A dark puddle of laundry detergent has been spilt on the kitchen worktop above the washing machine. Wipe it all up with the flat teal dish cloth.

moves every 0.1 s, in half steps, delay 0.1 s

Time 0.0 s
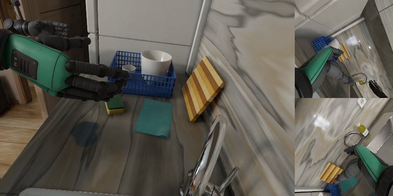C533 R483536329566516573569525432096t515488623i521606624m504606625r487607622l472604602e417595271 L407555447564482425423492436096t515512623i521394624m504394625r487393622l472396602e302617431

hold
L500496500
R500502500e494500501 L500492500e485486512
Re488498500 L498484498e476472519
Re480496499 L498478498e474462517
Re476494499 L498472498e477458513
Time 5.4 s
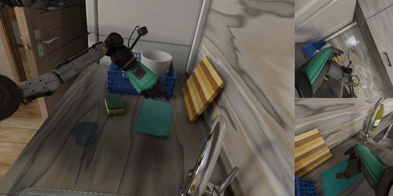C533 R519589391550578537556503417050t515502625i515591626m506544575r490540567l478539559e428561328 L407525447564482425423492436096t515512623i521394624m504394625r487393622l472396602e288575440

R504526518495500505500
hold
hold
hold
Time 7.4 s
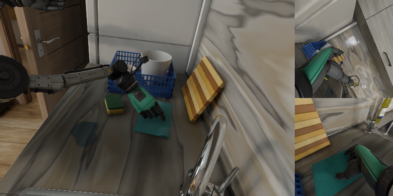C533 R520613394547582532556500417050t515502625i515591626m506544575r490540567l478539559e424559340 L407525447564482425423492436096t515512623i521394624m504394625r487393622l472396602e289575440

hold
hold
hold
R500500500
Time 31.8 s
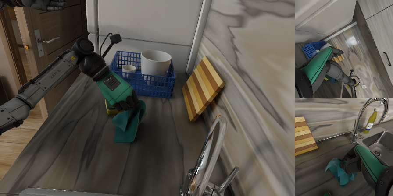C533 R498591371540585535566500425000t517539623i516555624m506545563r490543556l478542551e424569300 L407525447564482425423492436096t515512623i521394624m504394625r487393622l472396602e289575440

hold
hold
hold
R465502494500496500500
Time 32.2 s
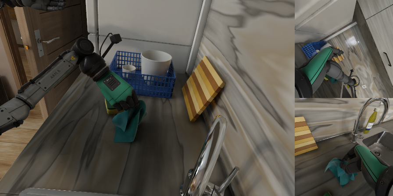C533 R498591371540585535566500425000t517539623i516554624m506545563r490543556l478542551e424569300 L407525447564482425423492436096t515512623i521394624m504394625r487393622l472396602e289575440

R430504489498490500500e486506453
R399508483496484502500e480506438
R389508480496482502500e478504436
R380510479497482504500e474502439
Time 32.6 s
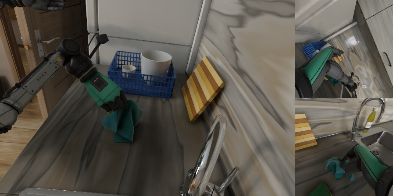C533 R486591370537585536570499429000t517539623i516554624m506545563r490543556l478542551e422570293 L407525447564482425423492436096t515512623i521394624m504394625r487393622l472396602e289575440

R381512481495482505500
R383510481495480505500
R383512481494480503500
R383518481496480502500e478494454
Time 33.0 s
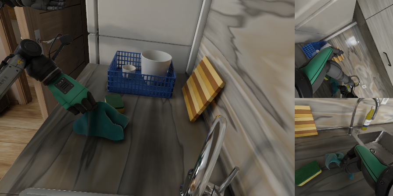C533 R462593366531587538579499438000t517539623i516554624m506545563r490543556l478542551e417570281 L407525447564482425423492436096t515512623i521394624m504394625r487393622l472396602e289575440

R391532482497482504500e479494458
R424564488497488504500e476500469
R461592495498494502500e473510481
R488600500e476514489
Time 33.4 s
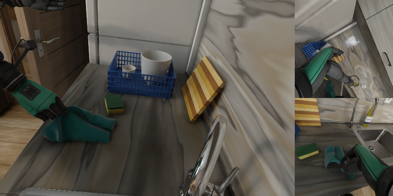C533 R442599363525588540585500448000t517539623i516554624m506545563r490543556l478542551e412570273 L407525447564482425423492436096t515512623i521394624m504394625r487393622l472396602e289575440

R498584498e481512494
R500548500
hold
hold
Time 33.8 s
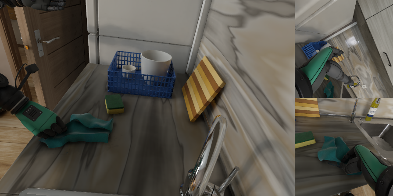C533 R440615363524588540586500449000t517539623i516554624m506545563r490543556l478542551e408572272 L407525447564482425423492436096t515512623i521394624m504394625r487393622l472396602e289575440

hold
hold
hold
R503508508
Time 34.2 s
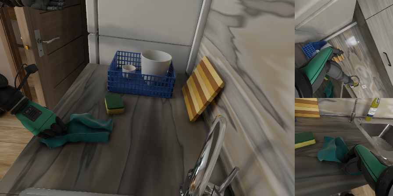C533 R440615363524588540586500449000t517539623i516555624m506545563r490543556l478542551e408572272 L407525447564482425423492436096t515512623i521394624m504394625r487393622l472396602e289575440

R506506517
R509506523
R511506525
R511506525
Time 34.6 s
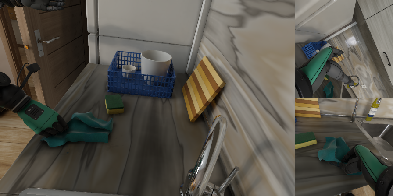C533 R441615365524588540586500449000t517539623i516555624m506545563r490543556l478542551e408574274 L407525447564482425423492436096t515512623i521394624m504394625r487393622l472396602e289575440

R511506525
R511506523
R511506523
R511506525
